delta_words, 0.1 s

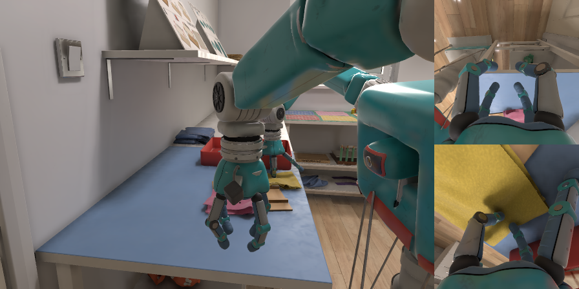R 197 356 996, 7 100 -2, 6 1 100, 15, tips 0 -14 123, 96 0 109, 0 15 123, -97 0 108. L 36 251 421, 1 100 -1, -82 0 -57, 43, tips 0 29 123, 28 0 123, 0 -28 123, -28 0 123. Base. Camera 371, 0 24 97, 100 0 0

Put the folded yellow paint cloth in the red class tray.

R up 5 near 1 tipaway 0 open 4t500496501i501500499m500503501r500500500 L right 0 open 1t500501500i500500500m500499500r500500500 B500500500
